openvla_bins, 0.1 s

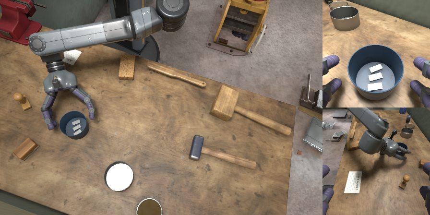R -592 -305 697, 73 52 45, -35 84 -41, 151, tips 22 -87 176, 22 87 176, -22 87 176, -22 -87 176. L -326 42 834, 20 95 23, -95 24 -17, 123, tips 22 71 176, 22 -71 176, -22 -71 176, -22 71 176. Camera 1739, 7 -39 -92

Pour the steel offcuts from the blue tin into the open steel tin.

128 128 128 128 128 128 255 128 128 128 128 128 128 128 128 128 128 128 128 129 131 130 128 128 128 193 128 131 127 128 124 127 128 123 127 128 132 127
